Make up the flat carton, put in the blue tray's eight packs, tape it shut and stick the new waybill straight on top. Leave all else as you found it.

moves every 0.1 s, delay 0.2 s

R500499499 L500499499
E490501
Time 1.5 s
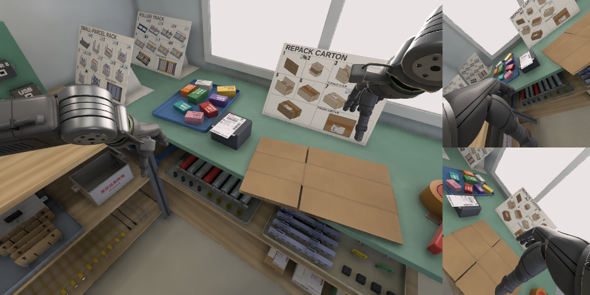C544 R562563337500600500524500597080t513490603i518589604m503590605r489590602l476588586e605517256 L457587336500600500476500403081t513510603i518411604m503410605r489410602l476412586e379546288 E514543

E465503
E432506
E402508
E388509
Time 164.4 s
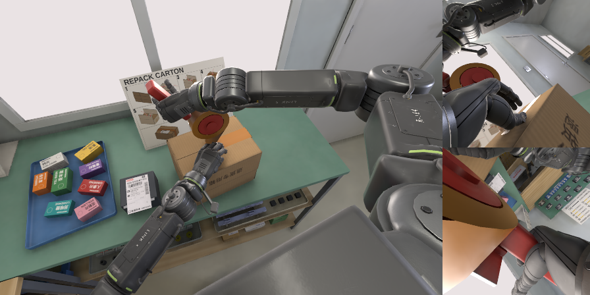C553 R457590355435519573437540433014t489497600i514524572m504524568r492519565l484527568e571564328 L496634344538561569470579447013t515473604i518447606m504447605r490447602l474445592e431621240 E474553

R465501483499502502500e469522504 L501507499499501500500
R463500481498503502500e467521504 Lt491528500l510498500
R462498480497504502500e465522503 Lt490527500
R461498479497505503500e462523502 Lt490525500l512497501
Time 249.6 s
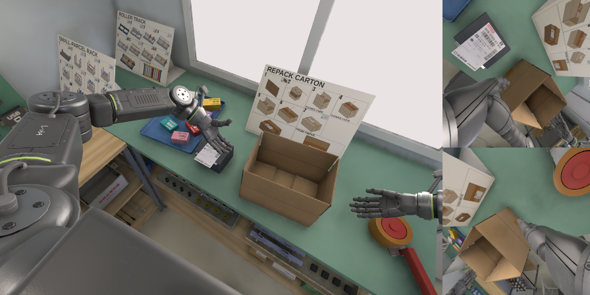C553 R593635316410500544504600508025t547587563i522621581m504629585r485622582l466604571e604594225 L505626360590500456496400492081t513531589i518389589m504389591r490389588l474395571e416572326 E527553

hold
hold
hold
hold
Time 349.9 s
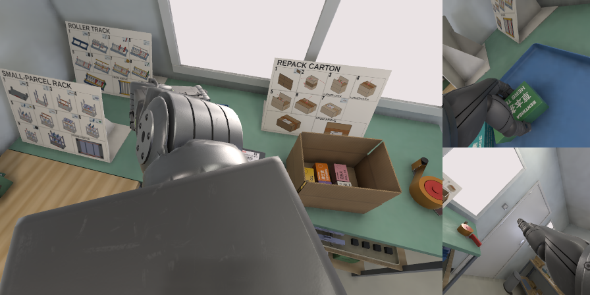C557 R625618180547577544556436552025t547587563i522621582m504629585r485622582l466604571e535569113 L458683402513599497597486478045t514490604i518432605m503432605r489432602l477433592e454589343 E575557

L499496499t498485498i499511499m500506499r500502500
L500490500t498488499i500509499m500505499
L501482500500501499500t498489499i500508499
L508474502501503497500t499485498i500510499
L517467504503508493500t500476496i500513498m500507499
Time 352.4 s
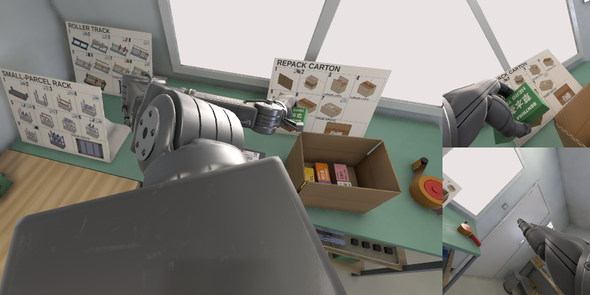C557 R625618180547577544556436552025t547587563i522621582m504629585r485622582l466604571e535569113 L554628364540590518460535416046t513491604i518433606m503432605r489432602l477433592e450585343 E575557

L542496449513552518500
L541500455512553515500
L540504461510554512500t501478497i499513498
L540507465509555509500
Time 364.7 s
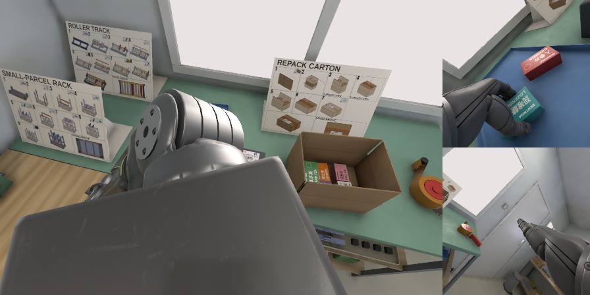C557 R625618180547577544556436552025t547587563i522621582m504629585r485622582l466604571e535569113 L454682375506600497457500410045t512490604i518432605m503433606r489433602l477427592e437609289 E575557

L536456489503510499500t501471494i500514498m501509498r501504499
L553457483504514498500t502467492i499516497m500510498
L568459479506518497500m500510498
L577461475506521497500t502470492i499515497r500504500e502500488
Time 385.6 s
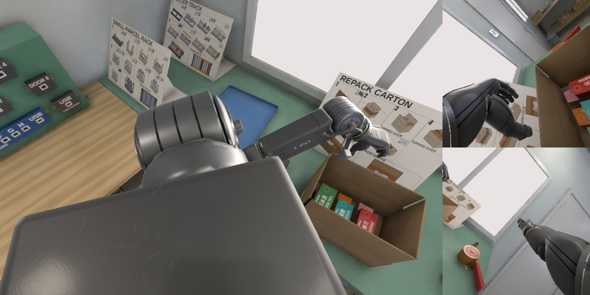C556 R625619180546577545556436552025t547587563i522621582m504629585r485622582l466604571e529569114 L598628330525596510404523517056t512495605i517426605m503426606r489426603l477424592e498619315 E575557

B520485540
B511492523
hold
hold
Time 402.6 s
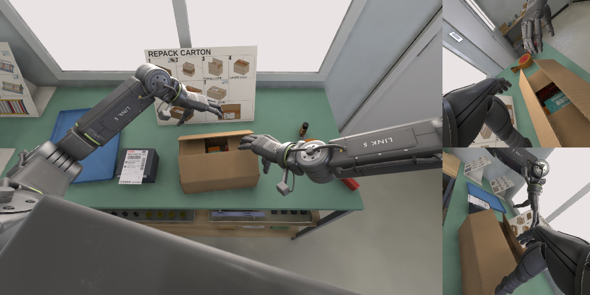C559 R518633322483597517431476568080t513489603i518589604m503589605r489590602l476588586e596547282 L479632355501600500403501476081t513527594i518395594m503394595r489394592l475398574e408598297 E516559

hold
hold
hold
hold
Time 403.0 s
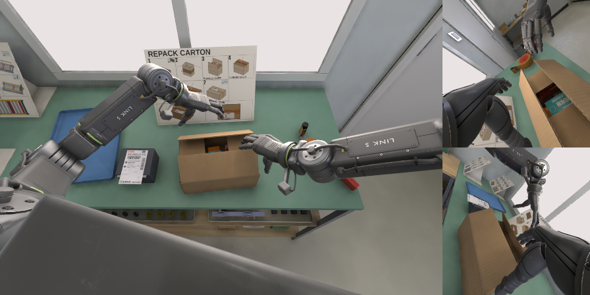C559 R518634323482597517431475568080t513489603i518589604m503589605r489590602l476588586e595547281 L479632356500600500403500476081t513527594i518395594m503394595r489394592l475398574e406598297 E516559

E489499
E463497
E428495
E395493
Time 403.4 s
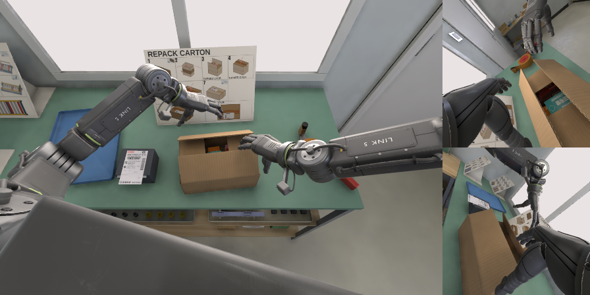C559 R515634324482597517429476566080t513489603i518589604m503589605r489590602l476588586e594547285 L475633355500600500404500472081t513527594i518395594m503394595r489394592l475398574e405598294 E514559

E373492
E367491
E378492
E405494
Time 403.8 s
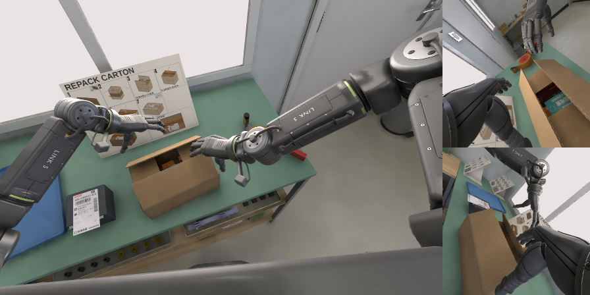C557 R479634324477597508409476533080t513489603i518589604m503589605r489590602l476588586e566548319 L430633338500600500422500437081t513527594i518395594m503394595r489394592l475398574e389599255 E491557

E442496
hold
hold
hold
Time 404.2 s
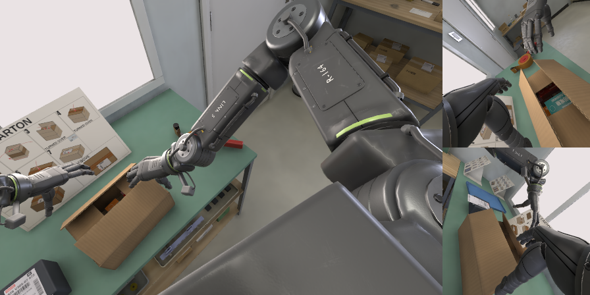C556 R446635311476597499403476496080t513489603i518589604m503589605r489590602l476588586e529548340 L395633305500600500451500413081t513527594i518395594m503394595r489394592l475398574e388599213 E469556

hold
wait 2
R513500522503508502500t500503501i500493501m500496500r500496500l500498501e528511503
R526500546505516504500t500509501i500487501m500491500r500490500l501493503e555521503
R535502567506524505500t500511501i500485501m500488500r500487500l501492504e571530500
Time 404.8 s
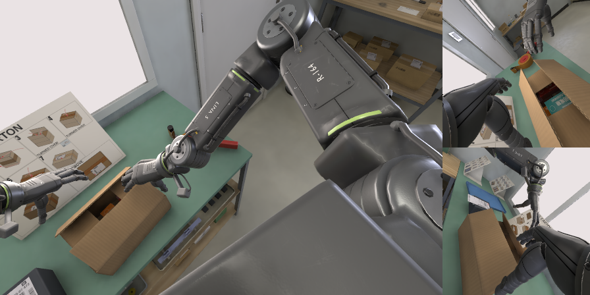C556 R444635310476597499403476494080t513489603i518589604m503589605r489590602l476587586e526548340 L394633303500600500453500412081t513527594i518395594m503394595r489394592l475398574e389599211 E468556

R538504576504528505500t500512500i500488500m500488500r500487500e565526496
R536508579501533503500t500511500i500495500m500488500r500488500l500494503e548519494
R533513579498537501500t500505500i500495500m500495500r500494500l500491502e533515494
R531519576494541499500t500506500m500495500r500496500l500496501e517511496
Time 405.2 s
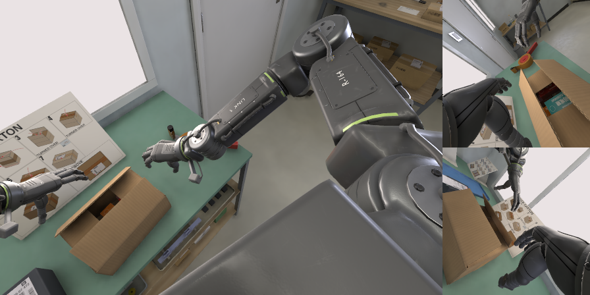C556 R454635330472596510406471517059t513502604i517572605m504576605r489575602l477580590e544555340 L394633303500600500453500412081t513527594i518395594m503394595r489394592l475398574e389599211 E468556

R532525572491545498500t500506500i500497500m500499500l500495500e503511498
R535533567489548496500t501518498i500492499m500496499
R538539562488550494500t500501500i500499500m500499500
R542545555487551493500t500498500i500501500m500499500
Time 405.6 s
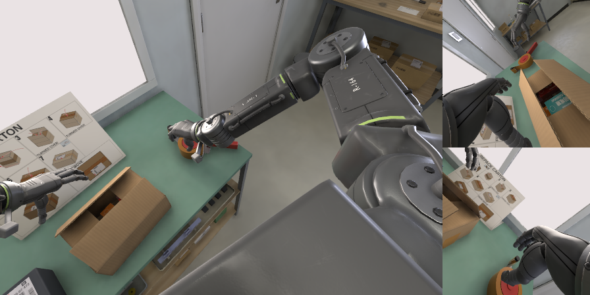C556 R464642355479597514422474558047t513510604i517569605m504570605r489570602l477572592e552559339 L394633303500600500453500412081t513527594i518395594m503394595r489394592l475398574e389599211 E468556

R546548549487552492500e477521499
R549552544488552492500e474525497
R548551539489549492500e471526496
R536538526492536494500t500499500
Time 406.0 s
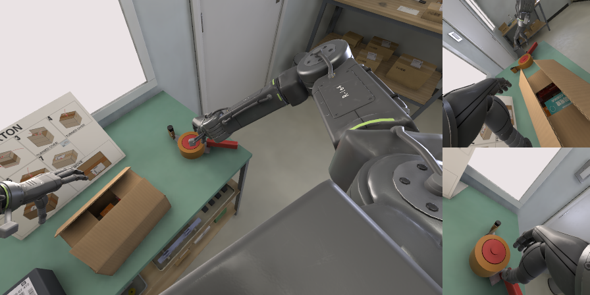C556 R478656372492599507464490593045t513511604i517568605m504569605r489569602l477571591e548565338 L394633303500600500453500412081t513527594i518395594m503394595r489394592l475398574e389599211 E468556

hold
hold
R502501500
hold
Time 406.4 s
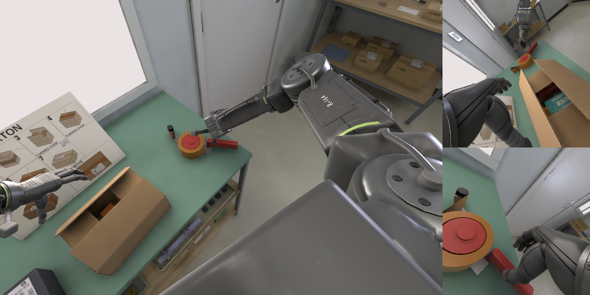C556 R490668381499600500500500600045t513510604i517568605m504569605r489569602l477571591e542571337 L394633303500600500453500412081t513527594i518395594m503394595r489394592l475398574e389599210 E468556

hold
R501510500500501500500
R502521500500502500500
R503530499
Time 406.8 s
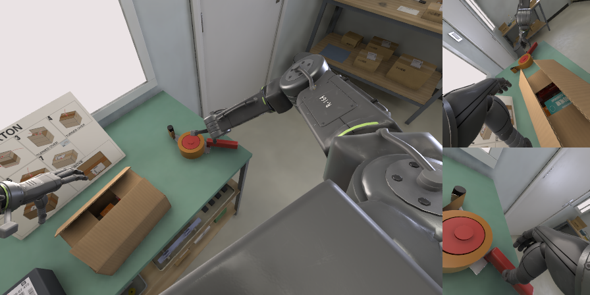C556 R490668381500600500501500600046t513510604i517568605m504569605r489569602l477571591e541571337 L394633303500600500453500412081t513527594i518395594m503394595r489394592l475398574e389599211 E468556

R504532499501502500500
R503530498501502500500
R502527499
R501523499e484518491
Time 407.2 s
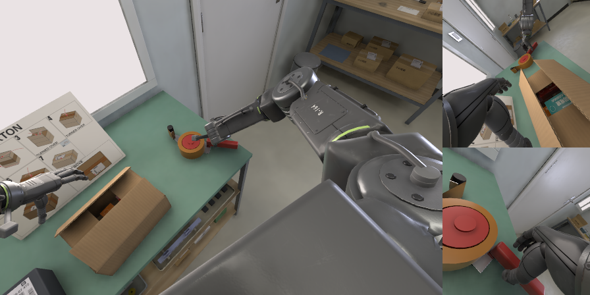C556 R491677381500600500503500600046t513510604i517568605m504569605r489569602l477571591e538577335 L394633303500600500453500412081t513527594i518395594m503394595r489394592l475398574e389599211 E468556

R501518499
R501512499
hold
hold
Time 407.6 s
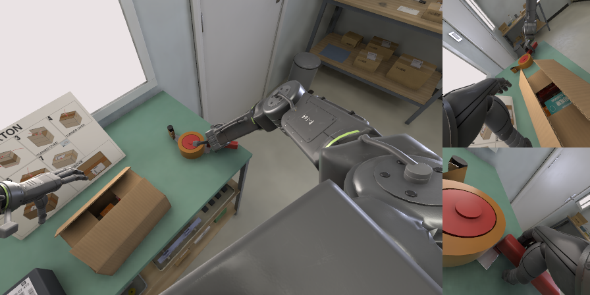C556 R491685381500600500504500600046t513510604i517568605m504569605r489569602l477571591e533584332 L394633303500600500453500412081t513527594i518395594m503394595r489394592l475398574e389599211 E468556

hold
hold
Rt500503500i500497500m500498500r500497500l500496500
Rt500505500i500495500m500495500r500495500l500494500
Rr500495500l500494500
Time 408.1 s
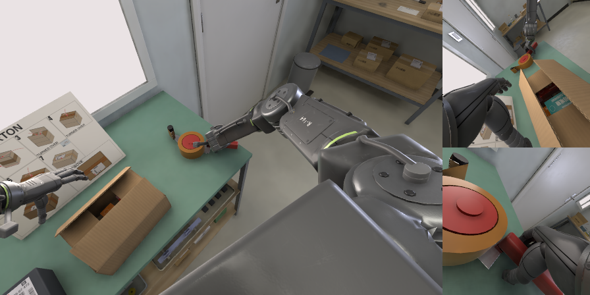C556 R491685381500600500504500600046t513510604i517568605m504569605r489569602l477571591e533584332 L394633303500600500453500412081t513527594i518395594m503394595r489394592l475398574e389599211 E468556

Ri500495500m500495500r500495500l500494500
Rt500505500i500495500m500496500r500495500l500494500
Ri500495500m500496500r500495500l500494500
Rt500505500i500495500m500496500r500495500l500495500
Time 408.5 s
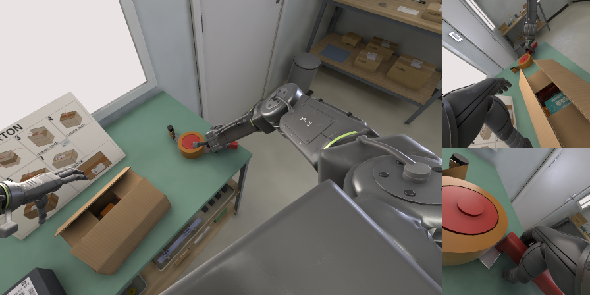C556 R491685381500600500504500600039t512512604i517564605m504563605r489563602l477563591e533584332 L394633303500600500453500412081t513527594i518395594m503394595r489394592l475398574e389599211 E468556

Rt500505500i500495500m500496500r500495500l500495500
Rt500505500i500495500m500496500r500495500l500495500
Rt500506500i500495500m500496500r500495500l500495500
Rt500506500i500494500m500496500r500495500l500495500
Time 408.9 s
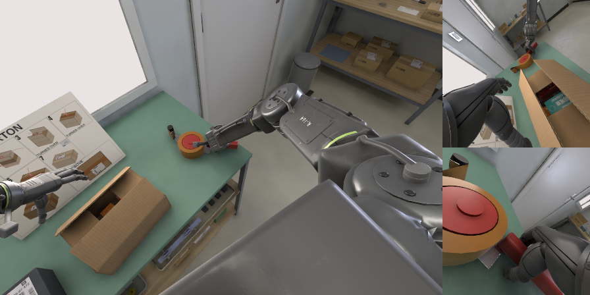C556 R491685381500600500504500600032t512514605i517560605m504559605r489557602l477556591e533584332 L394633303500600500453500412081t513527594i518395594m503394595r489394592l475398574e389599211 E468556

Rt500507500i500494500m500496501r500495500l500495500
Rt500507500i500494500m500496501r500499500l500495500
Rt500508500i500494500m500495500r500501500l500495500
Rt500509499i500493499m500494499l500495500
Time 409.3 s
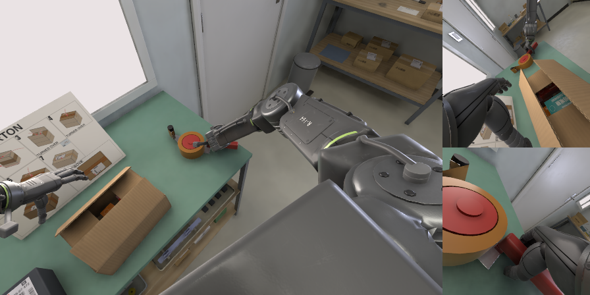C556 R491685381500600500504500600024t512517605i517554606m504554605r489552602l477550592e533584333 L394633303500600500453500412081t513527594i518395594m503394595r489394592l475398574e389599211 E468556

Rt500509499i500493499m500494499l500496500
Rt500509499i500498499m500495500
Rt500504499m500495500
Rt501511497i500495498m500499499r500499500l501499500
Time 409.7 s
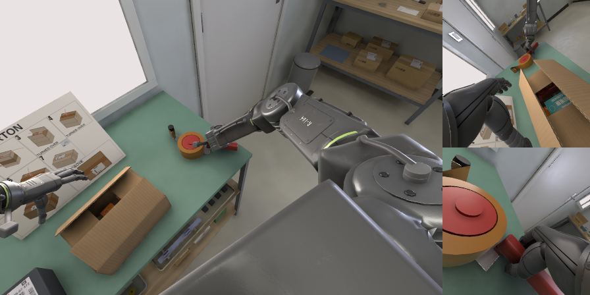C556 R491685381500600500504500600016t512520605i517549606m504548605r489553602l476545592e533584333 L394633303500600500453500412081t513527594i518395594m503394595r489394592l475398574e389599211 E468556

Rt503526491i499486495m500496497r500497499
R501501500t505540482i499480491m500493495r501495498l501498499
Rt506542478i499478489m500491495r501495498l501497499
Rt505537480l501495498
Rt503533482i499478490m501497499l502494498
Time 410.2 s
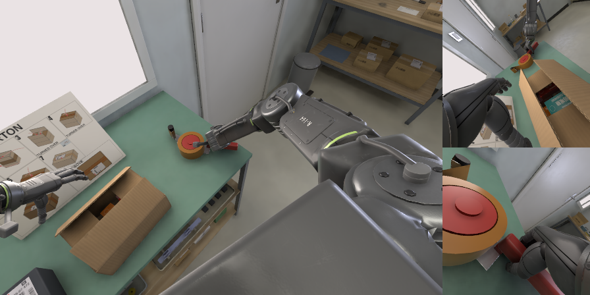C556 R491685381500600500504500600008t513525604i517547605m503544604r490551601l476546592e533584333 L394633303500600500453500412081t513527594i518395594m503394595r489394592l475398574e389599211 E468556

Ri499479490
Rt502533482
hold
hold
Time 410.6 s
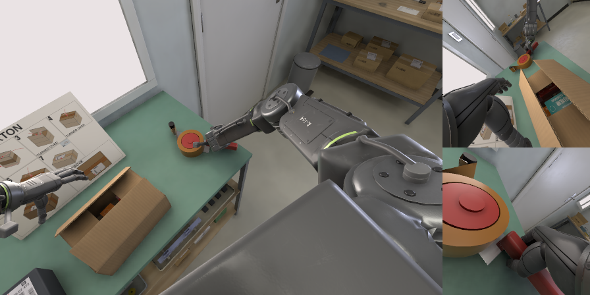C556 R491685381500600500504500600003t515528604i517547605m504541602r490548600l476545592e533584332 L394633303500600500453500412081t513527594i518395594m503394595r489394592l475398574e389599211 E468556

Rt499501499i499490495m500491493r501486492l504493496
Rt496473501l505493496
Rt495470501r501487491
Rt494468498m500497497r502488490l502496498
Rt495473496i500496498m500498498r503489489l501498499
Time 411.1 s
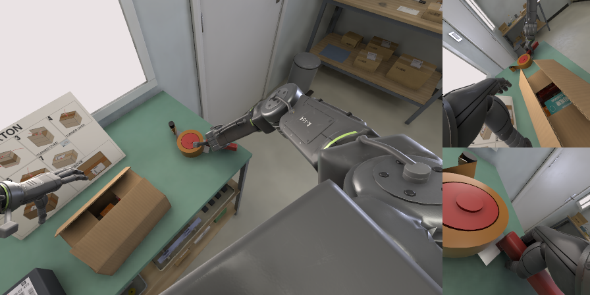C556 R491685381500600500504500600004t515522604i517542602m504535598r491539596l479541590e533584332 L394633303500600500453500412081t513527594i518395594m503394595r489394592l475398574e389599211 E468556

Rt495476492i500496498r504490489
Rt492480489r503492490
Rt491487490
Rt492496495
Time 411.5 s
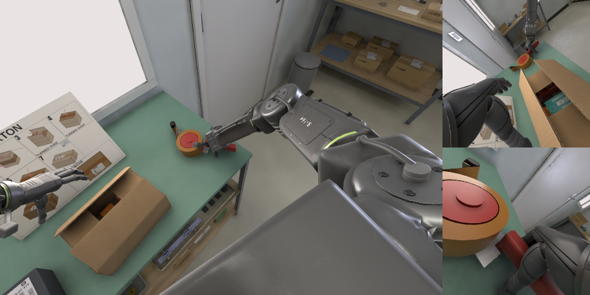C556 R491685381500600500504500600038t508483600i517535599m504531595r493527586l481537587e533585332 L394633303500600500453500412081t513527594i518395594m503394595r489394592l475398574e389599210 E468556

Rt497506502
Rt501511506
Rt503509505
hold
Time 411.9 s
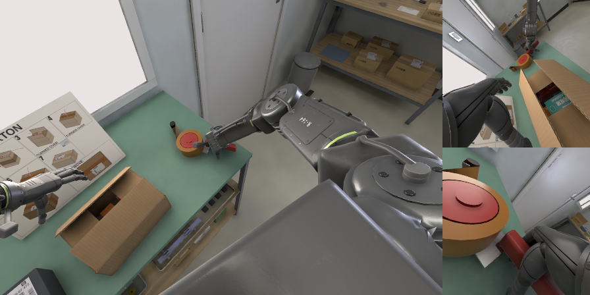C556 R491685381500600501504499600045t500475593i517534598m504531594r493527585l481537587e533585332 L394633303500600500453500412081t513527594i518395594m503394595r489394592l475398574e389599211 E468556

hold
Ri500497498
Rt500502501i500495497
Ri500494496
R500498499t499502500i500495496
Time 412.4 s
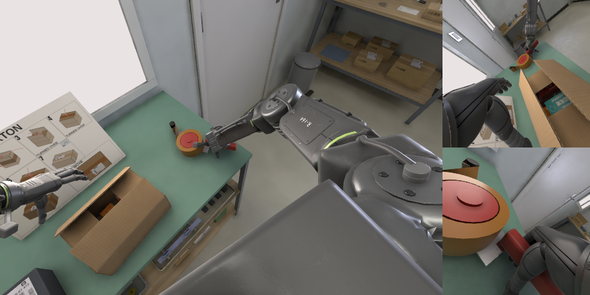C556 R491685381500600501504499600038t503482597i517534598m504531594r493527585l481537587e533585332 L394633303500600500453500412081t513527594i518395594m503394595r489394592l475398574e389599211 E468556

Ri500495496
Ri500495496
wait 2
R501496498506500499500
R501493497513500499500
R501491496519500499500
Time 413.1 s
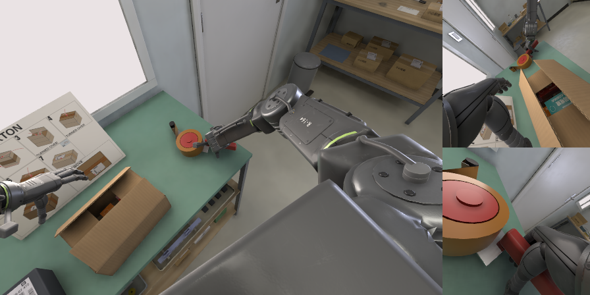C556 R491685381500600501504499600038t502481596i517532596m504531594r494526584l481537587e533585332 L394633303500600500453500412081t513527594i518395594m503394595r489394592l475398574e389599211 E468556

R501490496521500500500
R500493496516500500500
hold
Ri500495496r501498496
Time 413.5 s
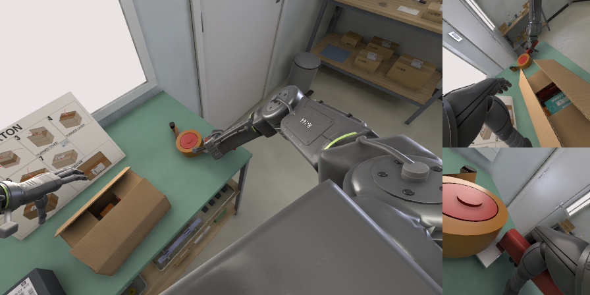C556 R491683381502598520504480598036t503483597i517531596m504531594r494524582l481537587e534586331 L394633303500600500453500412081t513527594i518395594m503394595r489394592l475398574e389599210 E468556

Ri500494495r502497495
Ri500494495r502497494
Rt499501500i500494495r502497494
Rt500494499i500499497m500496494r498499494l503496496
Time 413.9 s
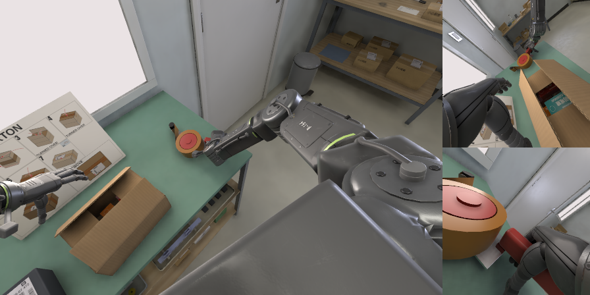C556 R491682381502597525504475597034t503483597i517530594m504531594r495523579l481537587e534587331 L394633303500600500453500412081t513527594i518395594m503394595r489394592l475398574e389599211 E468556

Rt500495500m500491489r498498494l505490492
Rt500497500m500492489l504490492
R501498499t500501501i500500499m500494491r499499497l504491492
Rt500503502i500500499m500498493r499499497l504496494
Rt500506503i500500498m500499494l503497495
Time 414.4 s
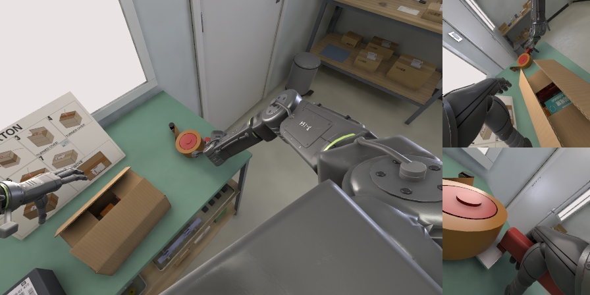C556 R491682381502597525504475597034t503480598i517529591m504524585r494522575l483529581e534587331 L394633303500600500453500412081t513527594i518395594m503394595r489394592l475398574e389599211 E468556

Rt500506503m500500495r499499497l503498495
Ri499499498m501500495r499499497l502499495
hold
hold
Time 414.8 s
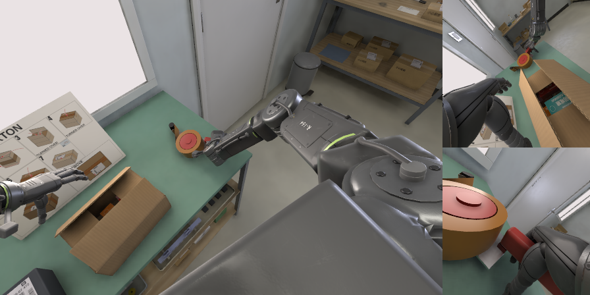C556 R491682381501597525504475597028t503485600i517529590m504522577r493522574l485524575e534587331 L394633303500600500453500412081t513527594i518395594m503394595r489394592l475398574e389599211 E468556

Rt502521503i500497495m500501496r501499493l503501496
Rt502523503m500500494l503499494
Rt501518502
Rt499502500i500498497m500499495r500499494l503499494
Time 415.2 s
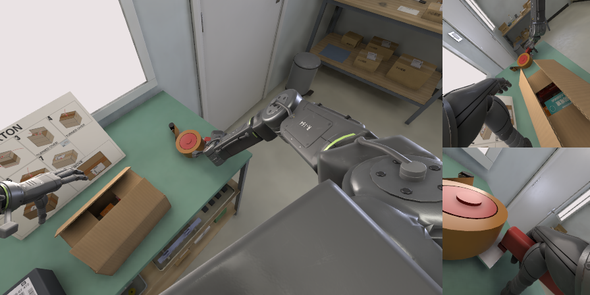C556 R491682381502597525504475597018t504495603i516528587m505523575r493522572l484524572e534587331 L394633303500600500453500412081t513527594i518395594m503394595r489394592l475398574e389599210 E468556

R501498499500500501500t496494499l503499494
Rt496492498m500500496l503499493
Rt496496499i500499500r500499496l504498492
hold
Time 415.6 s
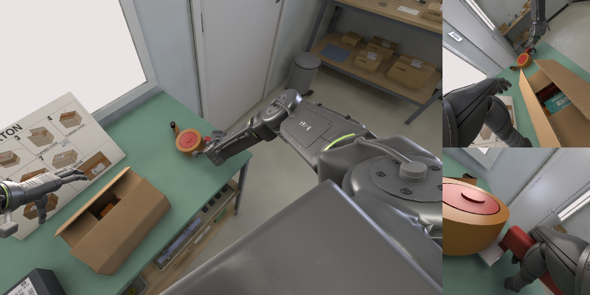C556 R491682381502597525504475597010t503502603i516527585m505523574r493522570l484523568e534587330 L394633303500600500453500412081t513527594i518395594m503394595r489394592l475398574e389599210 E468556

Rt500505501l503499493
Rt502510500l503498492
Rt503512500
Rt503510499i500499499
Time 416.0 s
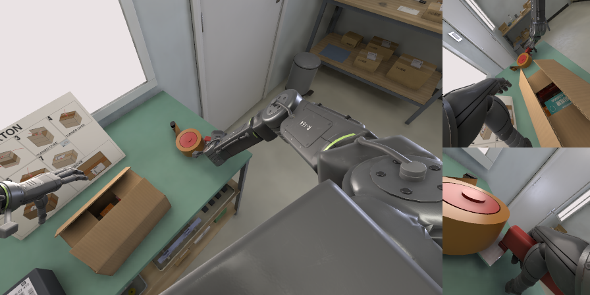C556 R491682381502597525504475597011t501501603i516527586m505523573r493521570l484523567e534587330 L394633303500600500453500412081t513527594i518395594m503394595r489394592l475398574e389599210 E468556

Rt501507499
hold
R500486497499499501500 L503488494501500501500
R501463493497498502500e519470515 L508469486503500502500e490487486
